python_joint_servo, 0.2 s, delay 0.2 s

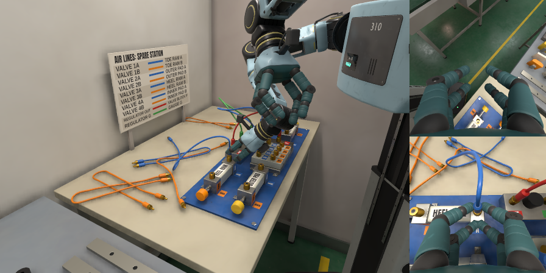R joints 76 21 -121 114 -148 96 48, 417 -124 85, 58 -35 -73, -50 -86 2, 8, tips 19 -12 129, 19 12 131, -19 5 130, -19 -4 130. L joints 135 21 -127 115 -61 100 83, 356 202 339, -12 63 -77, 98 19 0, 26, tips 19 21 131, 19 -21 131, -19 -21 131, -19 21 131. Torso joints 841. Base. Camera 501 652 495, 2 -92 -40, -100 -1 -2
right.servo_j([1.331, 0.371, -2.112, 1.988, -2.587, 1.680, 0.837])
right.gripper.move(0.008)
right.move_thumb(0.019, -0.012, 0.129)
right.move_index(0.019, 0.012, 0.131)
right.move_middle(-0.019, 0.005, 0.130)
right.move_ring(-0.019, -0.004, 0.130)
left.servo_j([2.352, 0.369, -2.219, 2.015, -1.060, 1.752, 1.447])
left.gripper.move(0.026)
left.move_thumb(0.019, 0.021, 0.131)
left.move_index(0.019, -0.021, 0.131)
left.move_middle(-0.019, -0.021, 0.131)
left.move_ring(-0.019, 0.021, 0.131)
torso.move(0.841)
base.move(0.000, 0.000, 0.000)

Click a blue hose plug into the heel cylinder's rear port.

right.servo_j([1.334, 0.367, -2.106, 2.003, -2.579, 1.695, 0.842])
right.gripper.move(0.025)
right.move_thumb(0.019, -0.024, 0.131)
right.move_index(0.019, 0.022, 0.131)
right.move_middle(-0.019, 0.020, 0.131)
right.move_ring(-0.019, -0.020, 0.131)
left.servo_j([2.483, 0.545, -2.128, 2.026, -0.991, 1.797, 1.352])
left.move_index(0.019, -0.022, 0.131)
left.move_ring(-0.019, 0.021, 0.132)
